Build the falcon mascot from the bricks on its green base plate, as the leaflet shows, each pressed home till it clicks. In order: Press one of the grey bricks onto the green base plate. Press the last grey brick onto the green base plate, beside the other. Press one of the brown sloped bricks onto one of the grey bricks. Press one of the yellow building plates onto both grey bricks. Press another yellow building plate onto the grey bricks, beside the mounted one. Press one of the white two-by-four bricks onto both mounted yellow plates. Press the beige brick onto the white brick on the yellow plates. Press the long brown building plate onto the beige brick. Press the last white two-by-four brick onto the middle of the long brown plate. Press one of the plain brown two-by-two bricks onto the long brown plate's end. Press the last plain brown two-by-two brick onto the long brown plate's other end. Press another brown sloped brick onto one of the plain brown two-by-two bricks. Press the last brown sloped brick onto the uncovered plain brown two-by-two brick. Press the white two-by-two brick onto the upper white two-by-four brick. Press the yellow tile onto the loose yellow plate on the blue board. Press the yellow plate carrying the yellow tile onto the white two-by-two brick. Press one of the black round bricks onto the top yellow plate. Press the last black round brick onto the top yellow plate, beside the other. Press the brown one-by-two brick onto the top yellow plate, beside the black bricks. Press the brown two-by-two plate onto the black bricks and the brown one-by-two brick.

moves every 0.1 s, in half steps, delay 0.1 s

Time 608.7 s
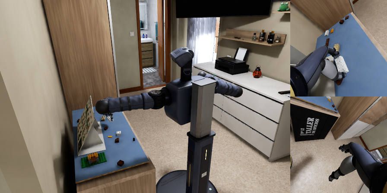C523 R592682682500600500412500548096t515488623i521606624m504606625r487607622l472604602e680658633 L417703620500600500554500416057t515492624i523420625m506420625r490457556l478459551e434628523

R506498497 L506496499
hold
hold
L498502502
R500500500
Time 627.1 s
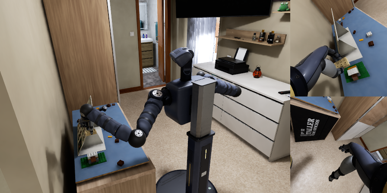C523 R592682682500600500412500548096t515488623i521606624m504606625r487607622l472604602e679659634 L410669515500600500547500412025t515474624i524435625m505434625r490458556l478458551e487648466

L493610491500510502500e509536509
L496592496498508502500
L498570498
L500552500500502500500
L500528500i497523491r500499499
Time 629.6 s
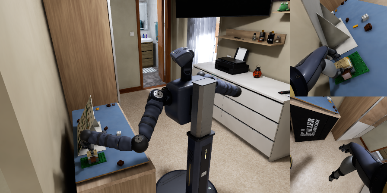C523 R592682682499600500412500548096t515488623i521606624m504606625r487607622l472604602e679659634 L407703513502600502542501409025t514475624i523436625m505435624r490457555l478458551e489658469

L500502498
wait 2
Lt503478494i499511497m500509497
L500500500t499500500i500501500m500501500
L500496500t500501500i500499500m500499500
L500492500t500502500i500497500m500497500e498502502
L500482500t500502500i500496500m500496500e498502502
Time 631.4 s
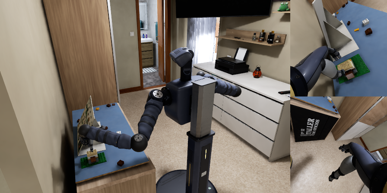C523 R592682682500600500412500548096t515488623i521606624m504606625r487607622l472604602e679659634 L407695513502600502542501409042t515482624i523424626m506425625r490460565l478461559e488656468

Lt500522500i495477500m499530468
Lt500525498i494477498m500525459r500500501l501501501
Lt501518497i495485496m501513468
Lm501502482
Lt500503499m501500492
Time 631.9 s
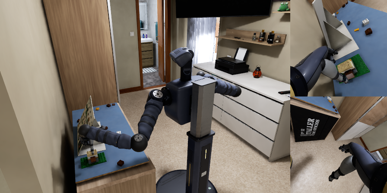C523 R592682682500600500412500548096t515488623i521606624m504606625r487607622l472604602e679659634 L407695513502600502542501409068t515510623i516398625m506457580r490460566l479461559e488656468

hold
hold
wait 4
L500462500t500488501i499506500
L500422502500498500500t500484500i499511500
L499390506500496500500t500484497e480466496
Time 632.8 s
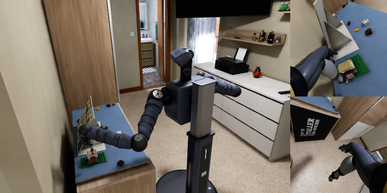C523 R592682682500600500412500548096t515488623i521606624m504606625r487607622l472604602e679659634 L407692513502600502542501409065t515509623i515401626m507457575r490460566l479461559e488655468

L499372512500494498500t500488490i500504498e472462499
L496364522500494498500t501488484i500507488e461456504
L495364530498492500500t501490486i501511482e451454511
L495366542498490500500t501488492i501510484
L494370556500490500500t501490498i502509493
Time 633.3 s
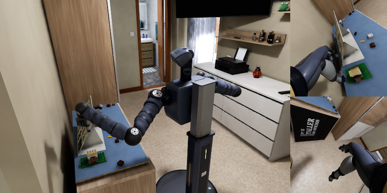C523 R592682682500600500412500548096t515488623i521606624m504606625r487607622l472604602e679659634 L406658517502600502547500412032t516485609i515419615m507457575r490460566l479461559e480644468

L496378572500490500500t501490500i501511499
L496388586500490500500t500498500i500502500
L499402599498490500500t500495497i501507497m500500498r500499498l500500499e417462559
L500414611498490500500t500503500i501504500m499500500r500499500l500500501e411466575
L503426621500488500500t501500500l500500501e416470587
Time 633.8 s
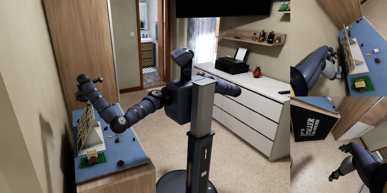C523 R592682682500600500412500548096t515488623i521606624m504606625r487607622l472604602e679659634 L405626537502600501555500417016t517474606i517430607m507457574r490460566l479461559e461631479

L508438628500488500500t500499501m500500501r500500501
L511452632500488500500t500493498i501507497m500500498r500500499l500500499
L513464636500486500500t500499500i500501500m501500500r500501500l500500499
L515474638500486500500
L518486641500488500500t500502501m500500501r500500501
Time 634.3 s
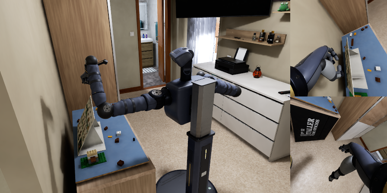C523 R592682682500600500412500548096t515488623i521606624m504606625r487607622l472604602e679659634 L407611572502600501565500424008t517470605i518437606m506457573r490460565l479461559e440623505

L520498641500488502500l500500501
L523506639500486502500
L525516638500486502500
L525526636500486502500
L527538634500488500500e501492597
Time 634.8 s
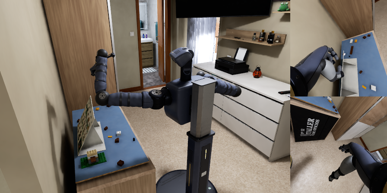C523 R592682682500600500412500548096t515488623i521606624m504606625r487607622l472604602e679659634 L413611610501600500574499432011t517472606i518435608m506457574r490460566l478461560e432618535

L530548630500488500500
L529560622502488502500
L529572616502488502500
L530586608500486500500
L529596600500488500500
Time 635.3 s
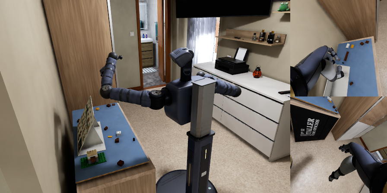C523 R592682682500600500412500548096t515488623i521606624m504606625r487607622l472604602e679659634 L421625644501600500581499442011t517472606i518435608m506457574r490460567l478461560e434619561

L528606588502488502500e518534558
L526616575502488502500
L523624561500490500500
L520630551500490500500
L518634540502490502500
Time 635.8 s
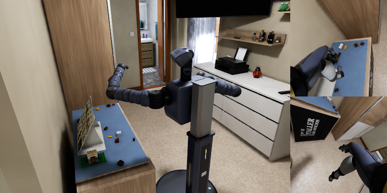C523 R592682682500600500412500548096t515488623i521606624m504606625r487607622l472604602e679659634 L428654667501600500587499451011t517472606i518435608m506457574r490460567l478461560e440629577

L515636530502490502500e518560520
L512636519500492500500e517556512
L509630513500492500500e519554512
L505616509e519550512
L503598506502496500500e516542504
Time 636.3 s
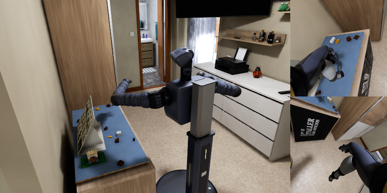C523 R592682682500600500412500548096t515488623i521606624m504606625r487607622l472604602e679659634 L432691674500600500591499459011t517472606i518435608m506457574r490460567l478461560e445645583

L502582502502496500500
L502566500
L500538500500498502500
hold
L500500500500500500500
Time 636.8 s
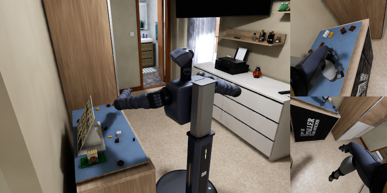C523 R592682682500600500412500548096t515488623i521606624m504606625r487607622l472604602e679659634 L432711675500600500592500461011t517472606i518435608m506457574r490460567l478461560e449654585

hold
L500498498 B501500499
B507500492
B518500480
L501502506 B531499467
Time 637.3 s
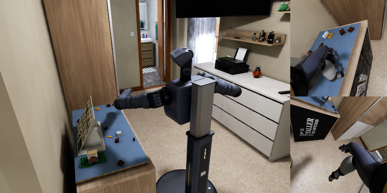C523 R593682683500600500413499549096t515488623i521606624m504606625r487607622l472604602e679659634 L434710679500600500591500460011t517472606i518435608m506457574r490460567l478461560e448654587

B542499457
R500504506 L502506508 B552498447
R502502502 B559497438
B562496432
L502500502 B563496431
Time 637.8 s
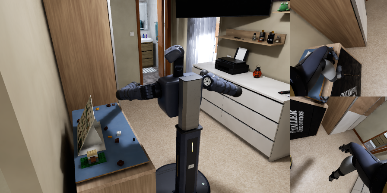C523 R607682700500600500424500566096t515488623i521606624m504606625r487607622l472604602e681659634 L450711728500600500582500442011t517472606i518435608m506457574r490460567l478461560e446654630

B562497434
B557497439
B549497445
B539498455
B528499470
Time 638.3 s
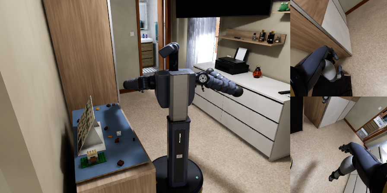C523 R626683716500600500442500581096t515488623i521606624m504606625r487607622l472604602e683659634 L480711780500600499566500425011t517472606i518435608m506457574r490460567l478461560e454654687

L498496494 B515499484
R495496498 L493496494 B505500497
L493496494 B500500507
B501500516
R500500500 B502500526
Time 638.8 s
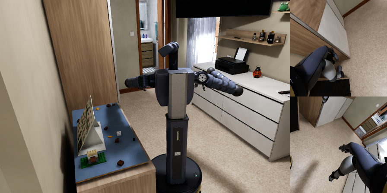C523 R628682720500600500443500582096t515488623i521606624m504606625r487607622l472604602e684658637 L483711786500600500565500424011t517472606i518435608m506457574r490460567l478461560e457654699

L499504503 B503500536
R496500501 B504500545
R496498499 L495498497 B505500554
B505500561
B506500567
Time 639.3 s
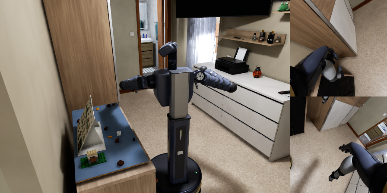C523 R610682733500600500431500572096t515488623i521606624m504606625r487607622l472604602e679658657 L456711775500600500576500435011t517472606i518435608m506457574r490460567l478461560e445654686

B507500572
R498500500 B507500577
L498502498 B507500581
B507500583
B507500584
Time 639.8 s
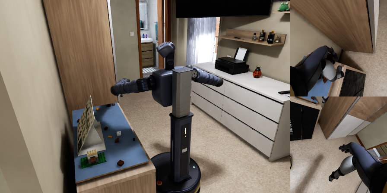C523 R574682748500600500414500550096t515488623i521606624m504606625r487607622l472604602e663658694 L415711745500600500591500459011t517472606i518435608m506457574r490460567l478461560e430654658

B507500583
B508500581
B508500578
B507500575
B506500570
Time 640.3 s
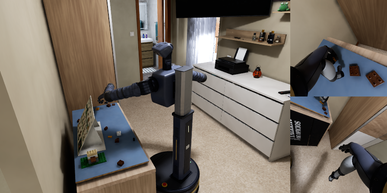C523 R534682752500600500403500523096t515488623i521606624m504606625r487607622l472604602e634658727 L382711703500600500599500487011t517472606i518435608m506457574r490460567l478461560e422654623

B506500563
L502498501 B505500555
R502500501 B504500548
B504500539
L502498501 B503500529
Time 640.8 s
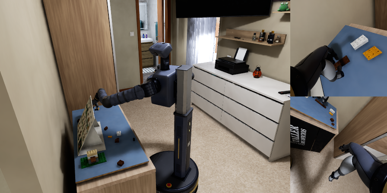C523 R506682748500600500400500502096t515488623i521606624m504606625r487607622l472604602e607658745 L368711668500600500600500508011t517472606i518435608m506457574r490460567l478461560e424654597

R502500501 B502500519
B501500510
R504500501 L502498504
hold
hold
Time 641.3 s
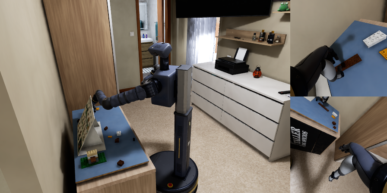C523 R499682746500600500400500496096t515488623i521606624m504606625r487607622l472604602e599659749 L366711659500600500599500513011t517472606i518435608m506457574r490460567l478461560e426654589

hold
L500502500 B500500500
L501508506500502500500
L504516511
L504524508
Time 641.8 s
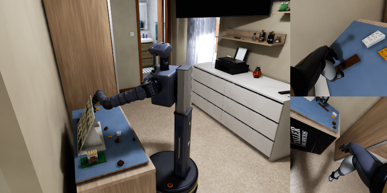C523 R499682746500600500400500497096t515488623i521606624m504606625r487607622l472604602e599659749 L366712660500600500599500513011t517472606i518435608m506457574r490460567l478461560e426654590

L500528503
L500518500
L500506500
hold
hold
L500514500
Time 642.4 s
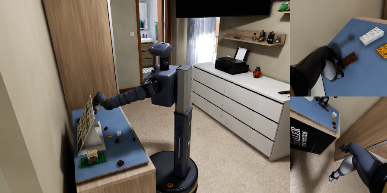C523 R499682746500600500400500496096t515488623i521606624m504606625r487607622l472604602e599659749 L366716661500600500599500513011t517472606i518435608m506457574r490460567l478461560e427657592

L497526500
L497524500
L497512500
L500506500
L501502498
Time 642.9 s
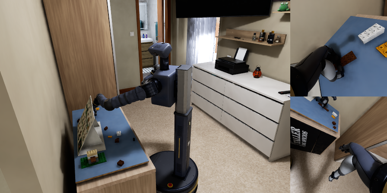C523 R499682746500600500400500497096t515488623i521606624m504606625r487607622l472604602e599659749 L365721661500600500599500513011t517472606i518435608m506457574r490460567l478461560e427659593

Li499499500
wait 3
Lt500495500i500504501
hold
Li500505500
Lt500500499i500502499
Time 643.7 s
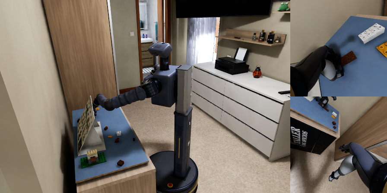C523 R499682746500600500400500497096t515488623i521606624m504606625r487607622l472604602e599659749 L366721661500600500599500513008t517469607i518437608m506457574r490460567l478461560e427659593

Lt501495497i501506497m500500498r500500497l501500498
Lt501490495i502510495m500500497l501500497
L503486500501500498500t501489495i502511495m500500497r500500497
L509458502502500497500m500500497r500500497l501500497
L534440505506500489500t501493497i501507497m500500497r500500497
L576448512512500474500t501495497i501506497m500500497r500500497l501500498e491482468
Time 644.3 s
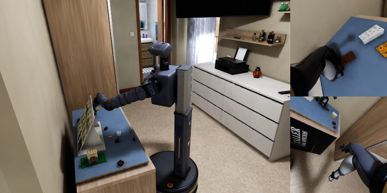C523 R499682746500600500400500497096t515488623i521606624m504606625r487607622l472604602e599659749 L366717661501600501599499513007t517469606i518438608m506457570r490460563l479461557e427658592

L608462513519502462500t500494497i501507497m500500497r500500497l500500498e497494458
L620470510524502458500t501493497i502508497m500500497l500500498e503506450
L623472500527502458500t501492496i502509495m500500497r499500497l500500498e508514439
L621468486531502458500t501490496i502510495m500500497r499499498l500499498e515518424
L614460465536502462500t501489495i502511494m500499498e522514401
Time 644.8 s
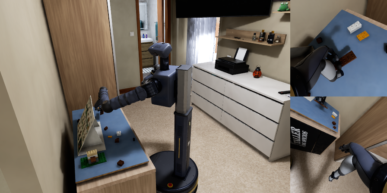C523 R499682746500600500400500496096t515488623i521606624m504606625r487607622l472604602e599659749 L394706664531593518594467508007t518469607i518438608m506457566r491460559l479461553e427657579

L602448441540500467500t501488494i502512493r500499499l500499499
L585440416538500476500m500499499r500499499l500499499
L567436398534502485500t501487493i502513493m500499499r500499499
L551434386529502494500r500499499l500499499
L539432382525502504500
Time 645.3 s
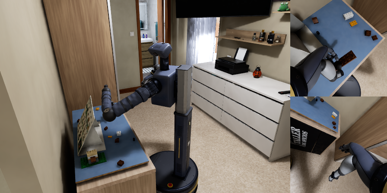C523 R499682746500600500400500496096t515488623i521606624m504606625r487607622l472604602e599659749 L420692648551573545584446493008t518469607i518438608m506455563r490459557l478459551e437656546

L530430380520504510500
L524430381515504514500t501487494r500498499
L522428381510506517500
L520426383504508521500e641344438
L516422385501510526500e649378462
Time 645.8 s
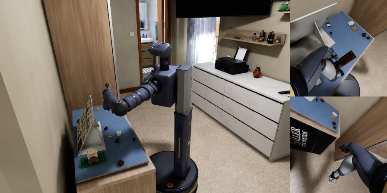C523 R499682746500600500400500496096t515488623i521606624m504606625r487607622l472604602e599659749 L428673616546570555588457482008t518469607i518438608m506455563r490457555l478458551e465623513

L515418386498514529500e651424476
L516416389493518530500
L513414392489522532500
L512414401484528535500
L508414409477534538500
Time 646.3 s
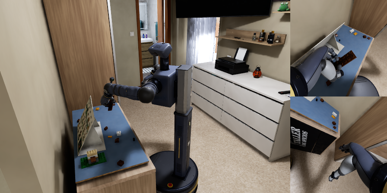C523 R499682746500600500400500497096t515488623i521606624m504606625r487607622l472604602e599659749 L432652586531583546594481470008t518469607i518438608m506455563r490457555l478458551e503604506

L504422418471540538500
L500436430466546539500
L496462445465546536500
L493494462467542530500
L494520478474534521500t500488494i502512494
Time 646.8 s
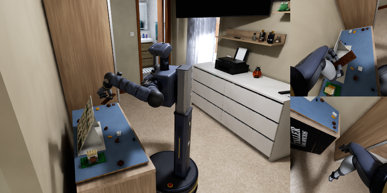C523 R499682746500600500400500496096t515488623i521606624m504606625r487607622l472604602e599659749 L432634564510598514580501440008t518469607i518438608m506455563r490457555l478458551e512611505

L496534489484520511500t500492496i502508496
L498532496492510504500t499494497i501507497
L500518497496504502500
L500506500
Lt500494497
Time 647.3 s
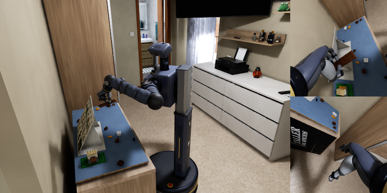C523 R499682746500600500400500496096t515488623i521606624m504606625r487607622l472604602e599659749 L431641560500600500568500426008t517469607i518438608m506455563r490457555l478458551e512614505

hold
B500500497
B500500485
B500500468
R502500501 L500498503 B500500452
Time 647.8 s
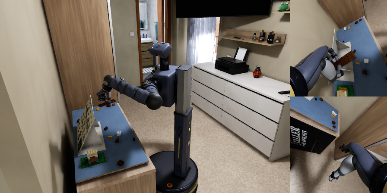C523 R503682747500600500400500499096t515488623i521606624m504606625r487607622l472604602e601659748 L429641563500600500566500425008t517469607i518438608m506455563r490457555l478458551e510614505

R503500502 L499498504 B500500441
B500500434
B500500433
L500500500 B500500438
B500500447
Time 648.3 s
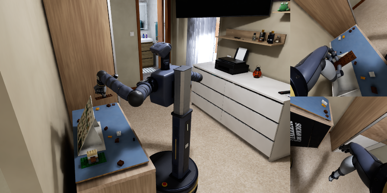C523 R531682754500600500402500522096t515488623i521606624m504606625r487607622l472604602e626659733 L418641592500600500547500412008t517469607i518438608m506455563r490457555l478458551e485614516

B500500461
L501500498 B500500477
R498500499
R496500499 L499500496
hold
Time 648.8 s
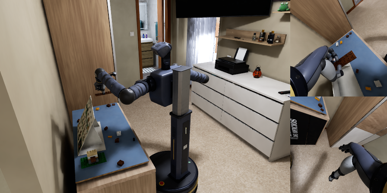C523 R544682755499600500405500532096t515488623i521606624m504606625r487607622l472604602e638659722 L415641605500600500538500407008t517469607i518438608m506455563r490457555l478458551e471614524

hold
hold
L505462497
L510424493
L523396480
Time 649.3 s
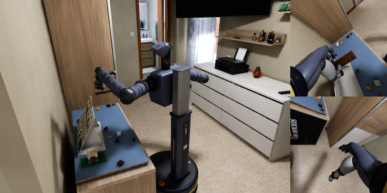C523 R544682755500600500405500532096t515488623i521606624m504606625r487607622l472604602e638659723 L416635604500600500538500407008t517469607i518438608m506455563r490457555l478458551e471613524

L537384461t500493497i502508496
L548388435t500491496i502509495
L553402413t500490495i502511494
L547424391t500489495i502512494
L537446373t500487494i502513493
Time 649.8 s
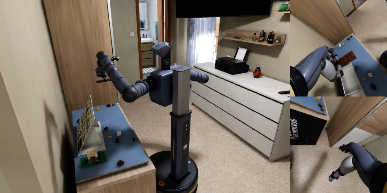C523 R544682755500600500405500532096t515488623i521606624m504606625r487607622l472604602e638659723 L426608588499600500538500407008t517469607i518438608m506455563r490457555l478458551e475610524

L524472363e547514491
L513494358t501486493i503514492
L498518358
L484538362e518522495
L469560372e518514497
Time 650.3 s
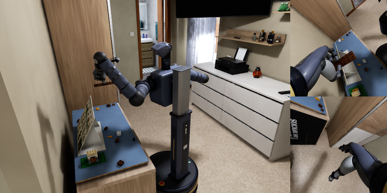C523 R544682755499600500405500532096t515488623i521606624m504606625r487607622l472604602e638659723 L430605552500600501538501407008t517469607i518438608m506455563r490457555l478458551e485616521

L462576382e513514498
L457594398e497528497
L455606414e499524498
L453618428e501524498
L455626439e492536500
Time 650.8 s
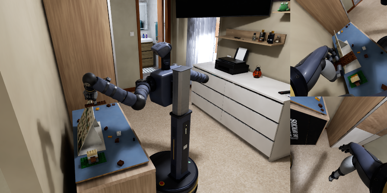C523 R544682755500600500405500532096t515488623i521606624m504606625r487607622l472604602e638659723 L420628524500600501538501407008t517469607i518438608m506455563r490457555l478458551e487622521

Re499508504 L460634453e485552500
L463638464e487560502
L466638475e488558505
L472642481e492556506
L481636488
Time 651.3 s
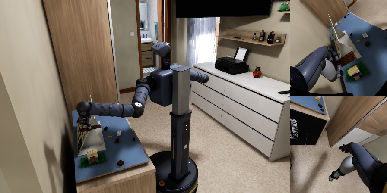C523 R544682755500600500405500532096t515488623i521606624m504606625r487607622l472604602e638659723 L410664514500600501538500407008t517469607i518438608m506455563r490457555l478458551e483635521

L488628492
L493610496
L497594497
L498572499
L500552500
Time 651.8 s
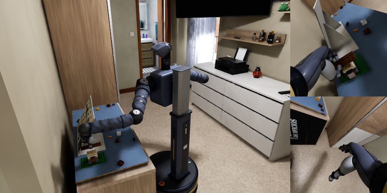C523 R544682755500600500405500532096t515488623i521606624m504606625r487607622l472604602e638659723 L407695512500600500538500407008t517469607i518438608m506455563r490457555l478458551e482648523

L500528500
Lt501490495i501510494
Lt501493497i501507497
hold
hold
